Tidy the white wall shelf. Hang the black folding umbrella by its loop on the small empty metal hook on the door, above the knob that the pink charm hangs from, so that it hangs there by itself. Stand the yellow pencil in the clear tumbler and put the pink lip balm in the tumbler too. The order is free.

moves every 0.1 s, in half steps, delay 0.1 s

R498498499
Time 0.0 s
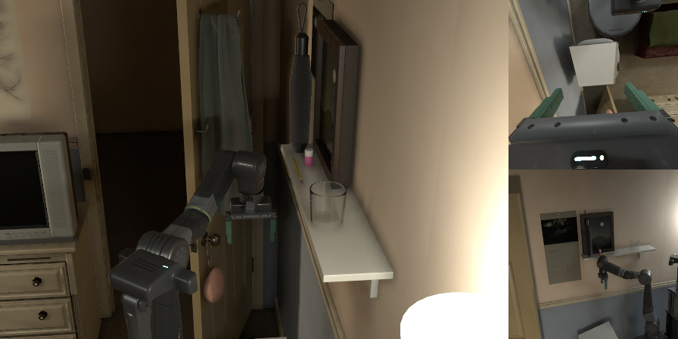C524 R496735641500600500400500492110e444701568

R498486500504504499500
R499468502509510496500
R499450502517518492500
R497438503522522491500
R494434501526524488500
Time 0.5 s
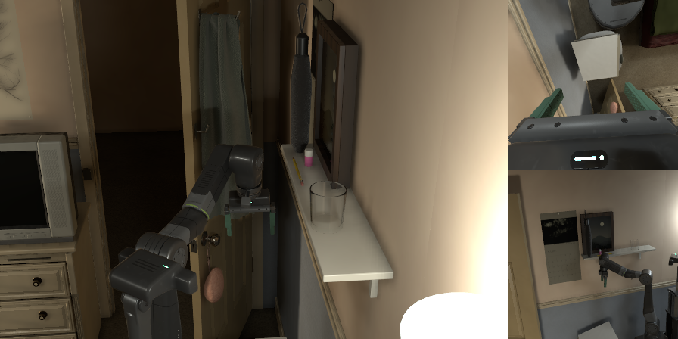C524 R495726642505599510400505504110e442700565

R495438503527524485500
R497442503529524485500
R497448503532522486494
R497450503531520484500
R496452501531518484489
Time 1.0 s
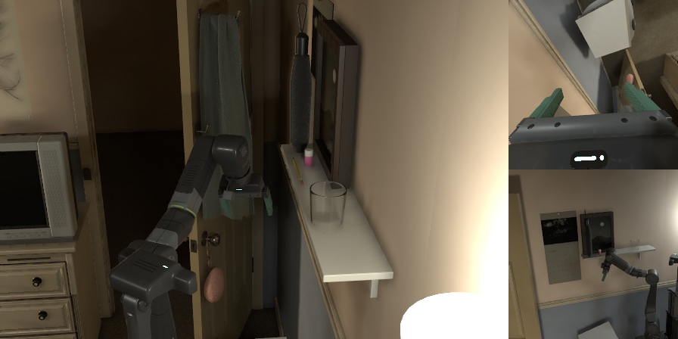C524 R495711643523591533405514527110e437700554

R496454501531516484500
R496458501533514484495
R499456502533514484500
R500452502533512484493
R505448505533512482500
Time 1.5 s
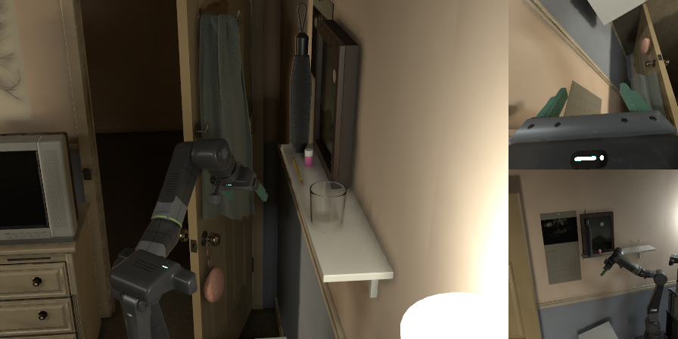C524 R494699643541574554412517544087e434701541

R510442506533514482491
R514434509533516482500
R521428511531518482490
R524424515531518482500
R526420516531518482496
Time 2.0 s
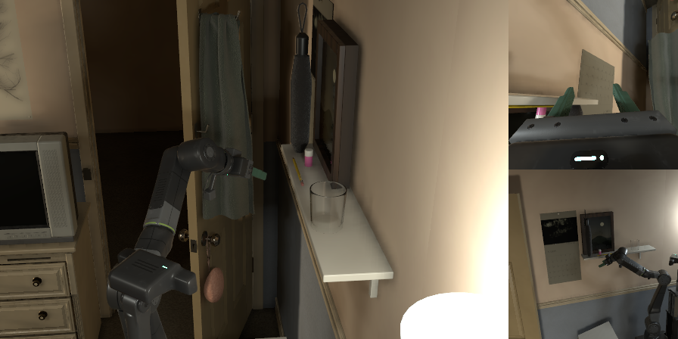C524 R499681646560548564423515562068e434701537

R526414516531520482500
R528410516529520483500
R529410518528522481500
R531410517528522481500
R529412520528522481500
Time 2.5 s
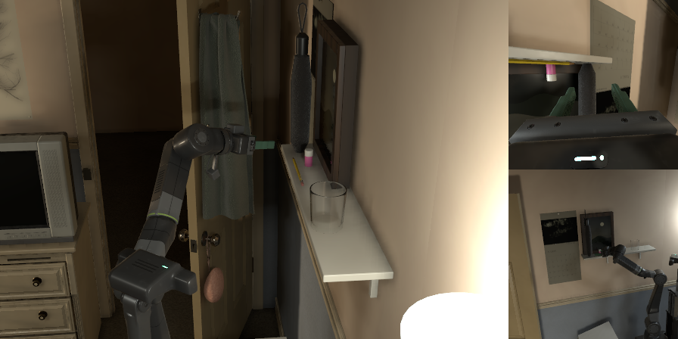C524 R506657650577520560438507578064e436700546

R529416518526522481500
R522430515521520483500
R517448510515516486500
R509470504510510491500
R504488501
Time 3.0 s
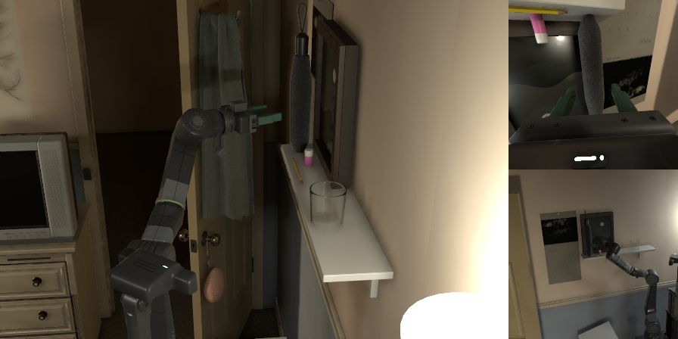C524 R512642653587501549451500587064e438700559

hold
hold
hold
R500496498
R500486498e500488498
R500476500e500474498
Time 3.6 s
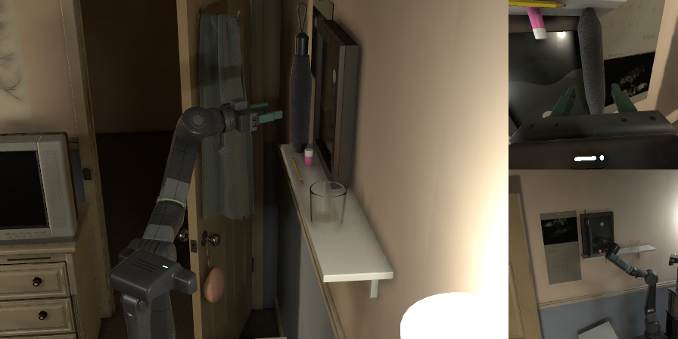C524 R512640653587500549451500587064e439699559

R498464500e499462496
R498454499e500458502
R498444499e502458510
R500450500e501458506
R500454500e500456502
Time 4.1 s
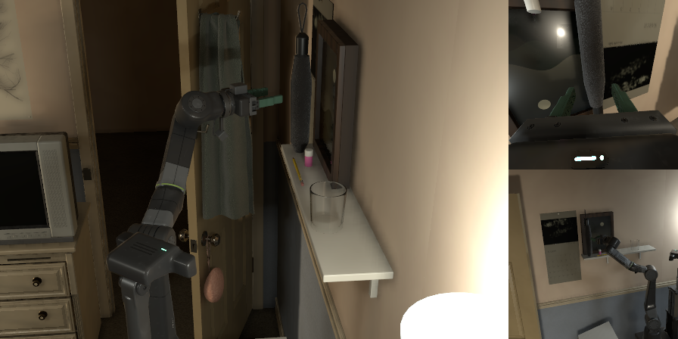C524 R512628653587500549451500587064e439688561

R500456498e500456498
R498454499e500456498
R498456500e500456498
R500456498e500456498
R500454498e500458500
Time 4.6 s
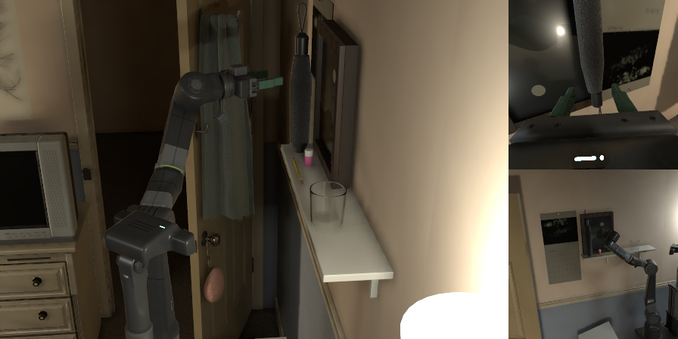C524 R512616653587500549451500587064e439676561

R500454498e500458500
R498458500e500458498
R498458500e500458498
R498456499e500458498
R500458498e500458498
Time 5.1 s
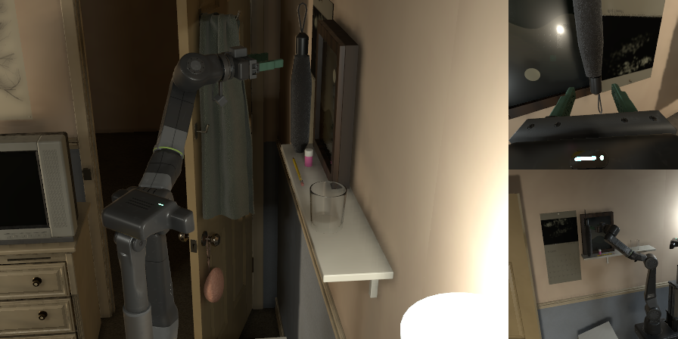C524 R512604653587500549451500587064e439665561

R500460498e499458496
R500464498e498458492
R498474499e497464488
Re498480492
hold
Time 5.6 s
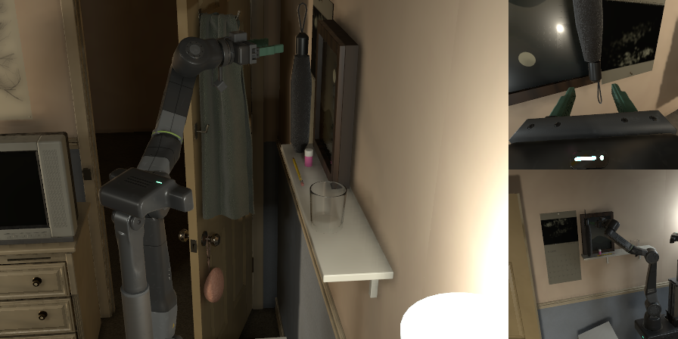C524 R512597653587500549451500587064e438655559

R500498500
hold
hold
R517502510500500500497
R537506526500500500494
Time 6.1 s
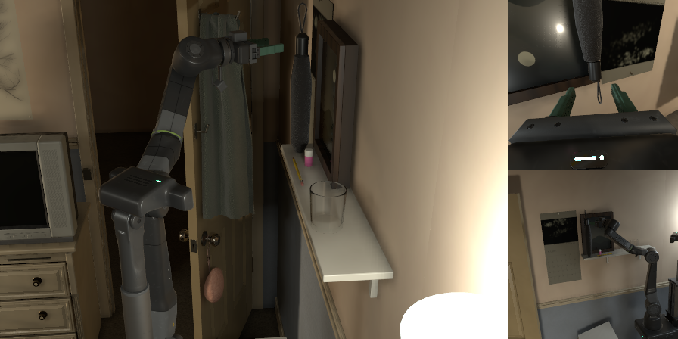C524 R513597654587500549451500587064e439656560

R559510540
R566510544
R563506541
R553502533
R540500523
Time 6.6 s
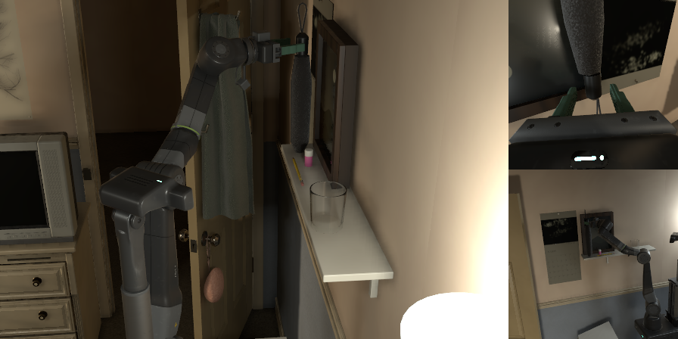C524 R529599665587501549451500587058e445658575

R530498515
R516498506
hold
hold
R495496497502500500460
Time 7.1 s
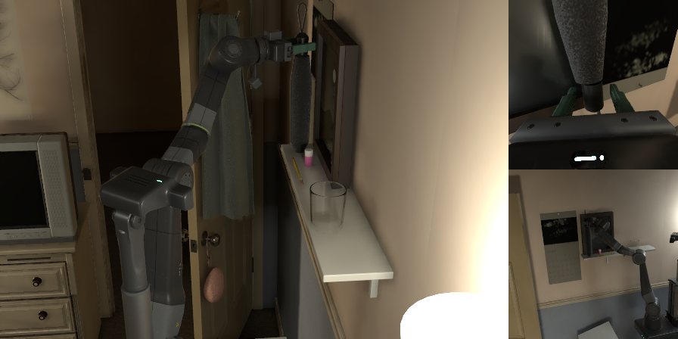C524 R534599667587500549451500587058e448659579

R498498499502500500460
R498500499500500500460
hold
R497498497500500500460
R498498499500500500490
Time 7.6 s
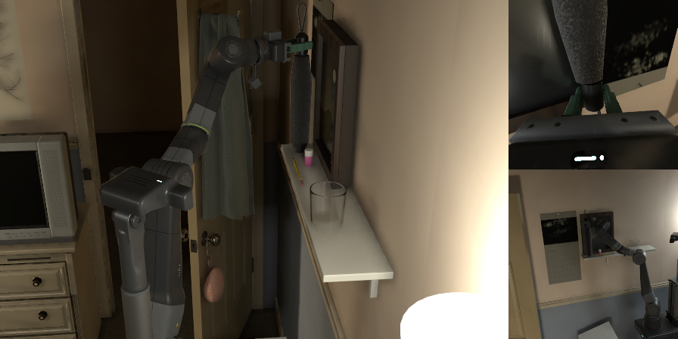C524 R534599667587500549451500587033e447659579

R498498499500500500490
R498498499500500500490
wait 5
R497498497
R495496495
hold
hold
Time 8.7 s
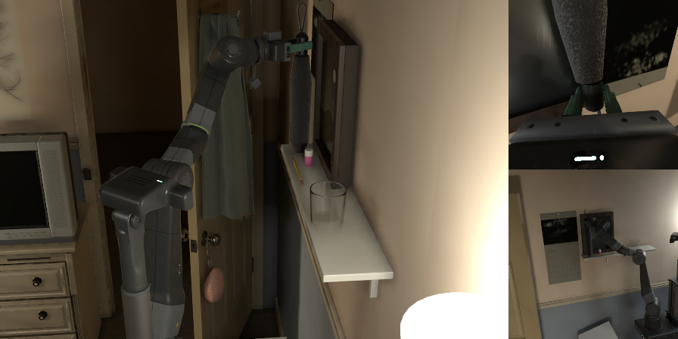C524 R533599667587500549451500587033e447659579

R497496497
hold
R498496499
R493494512492498502500
R479492524487496505500
R442488522493488504500
R406484510504478499500
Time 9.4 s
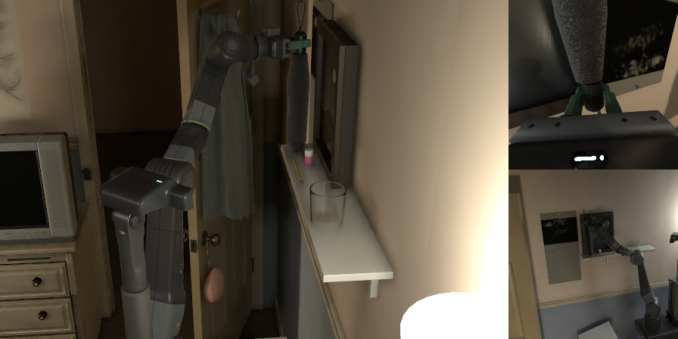C524 R530599670586506551449504586033e448660585

R389490491513472495500
R393510492516468496500
R412542519510466498500
R432566551503466497500
R449580570501468496500
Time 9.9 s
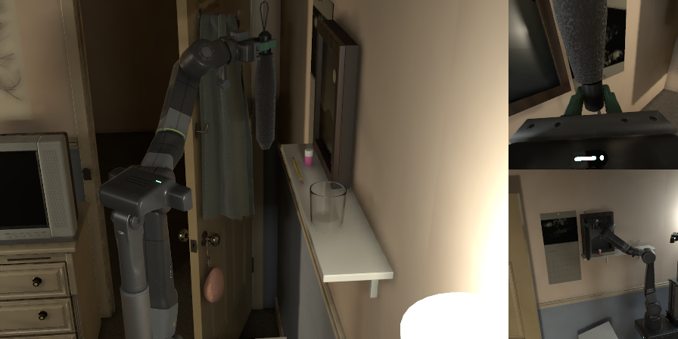C524 R505602674570498572428498570033e439656561

R458582576499470496500
R469584575496474499500
R474586574494476499500
R479588575496476499500
R482586572496478499500
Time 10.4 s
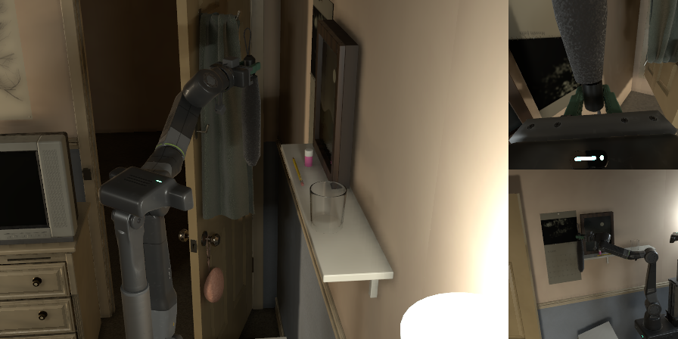C524 R496624694550498586413500550033e439656563

R486588569496480501500
R487590567496482501500
R491592566496482501500
R494590563496482501500
R494592563498482500500
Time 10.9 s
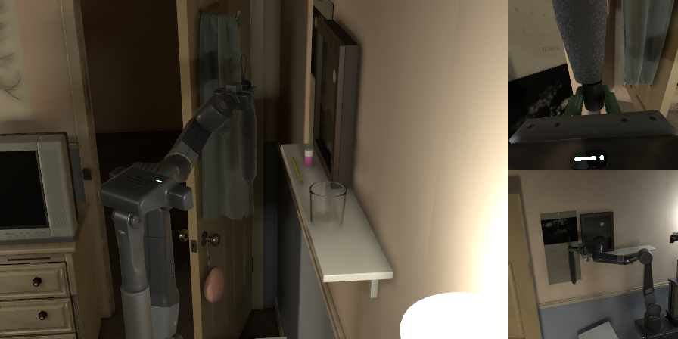C524 R494648713534501594406501534033e442657574

R494590561498484500500
R494592563499484502500
R494590561500484502500
R494590561502484500500
R492588562502484500500
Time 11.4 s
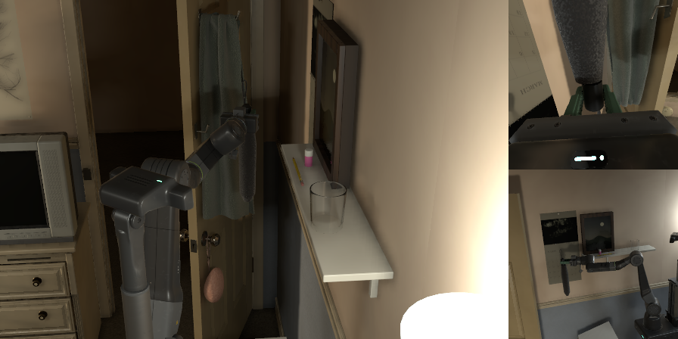C524 R493673731519501598402500519033e447662591

R490588564502484500500
R490588562500482500500
R490586562500482500500
R488586560502482500500
R485588559502482500500
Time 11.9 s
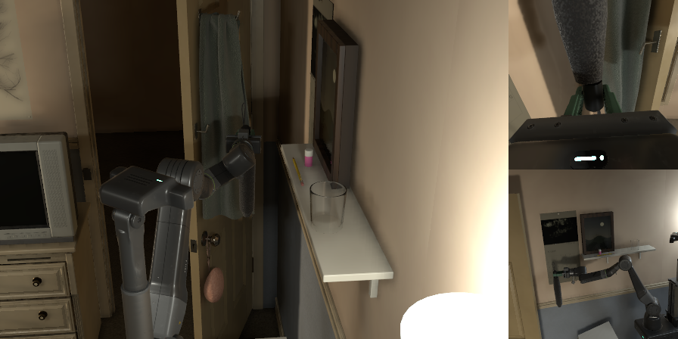C524 R491697749504500600400499504033e454673611

R483588558500482500500
R482586554500482498500
R481582548500482498500
R482566535500484498500
R485546524498488499500
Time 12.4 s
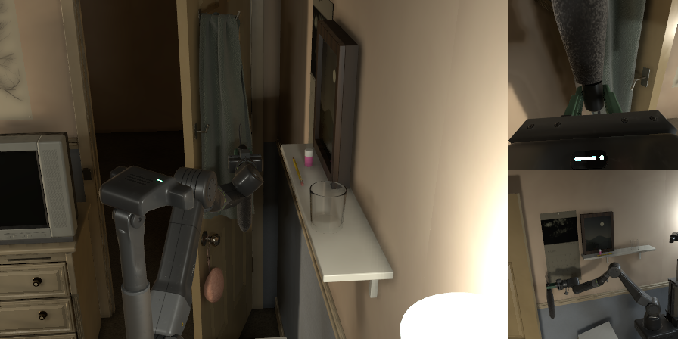C524 R487720764487499599401500487033e460689629

R490520509
hold
R497496497
hold
R496498501
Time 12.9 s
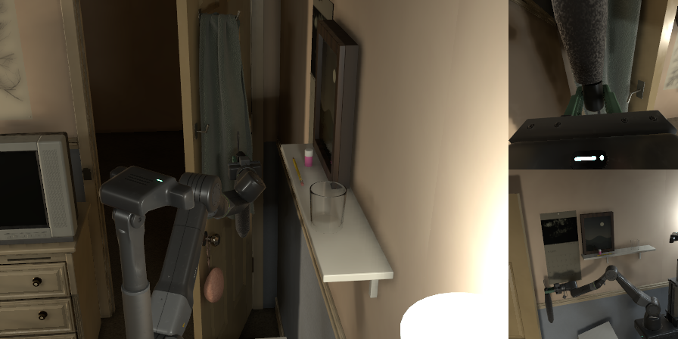C524 R486725766483501599401500483033e461691631

R479492515
R459488534
R437486554502498500500
R425486565
R423486566
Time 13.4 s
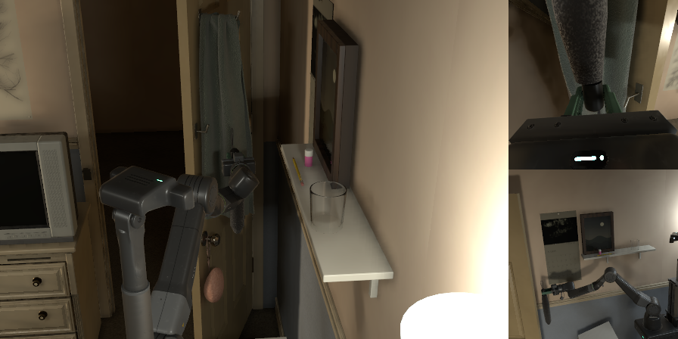C524 R476723775482500598402500482033e456697637

R427486558500500500500
R441488537
R455494517
R468500505
R474510504
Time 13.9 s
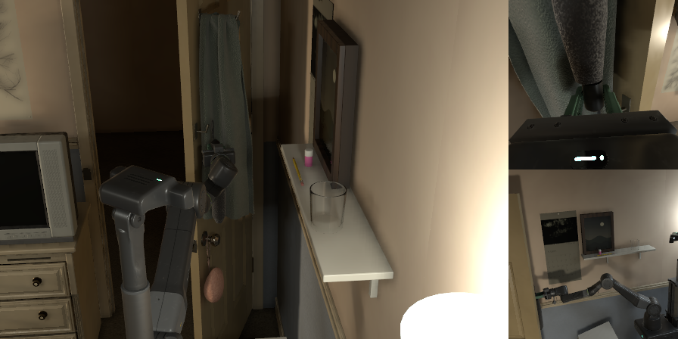C524 R461722787482500598402500482033e450703643

R480516503
R484518500
R487518499
R487518499
R487518499
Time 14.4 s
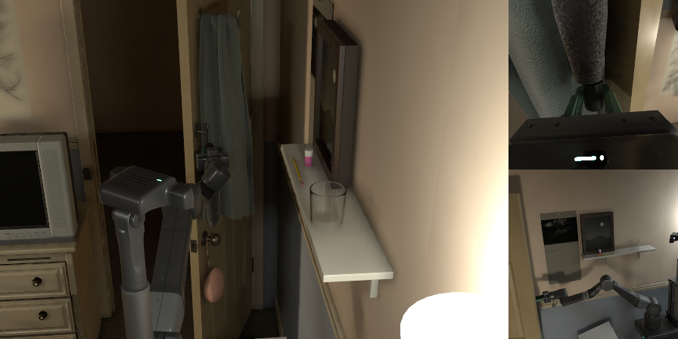C524 R457727788482500598402500482033e447705644

R489518498
R496516499
R498514499
R500508498
hold
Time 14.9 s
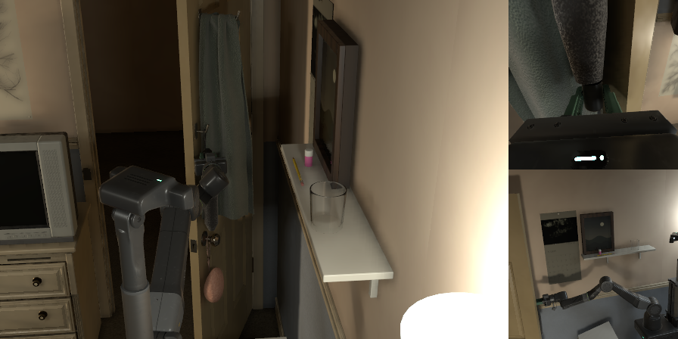C524 R455732789482500598402500482033e446706645

hold
R499500496500500500510
hold
hold
hold
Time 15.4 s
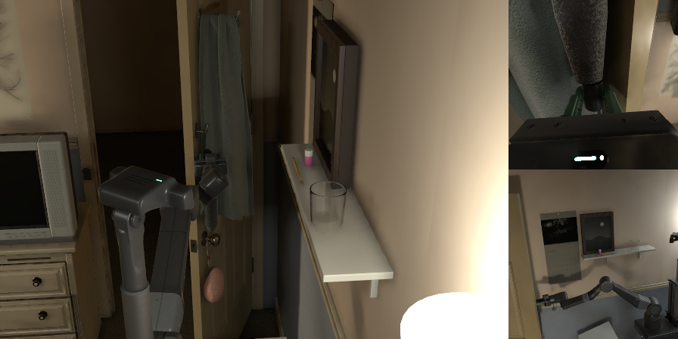C524 R455732789482500598402500482043e446706645

hold
hold
R503498485
R507498461
R514494439
